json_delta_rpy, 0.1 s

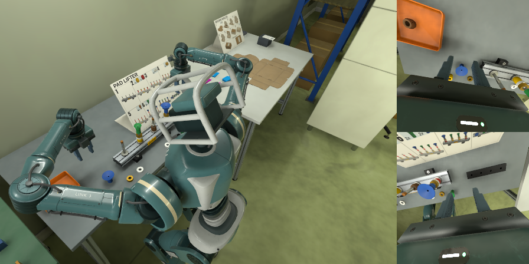R 407 -369 1042, 0 0 -100, 0 -100 0, 46. L 477 184 964, 1 0 -100, 2 -100 0, 44. Base. Camera -217 431 1734, 37 -60 -71, -81 -58 7

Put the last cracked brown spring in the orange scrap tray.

{"left": {"position": {"x": -4.1, "y": -21.7, "z": 7.8}, "rotation": {"roll": -0.1, "pitch": 0.1, "yaw": -0.2}}}
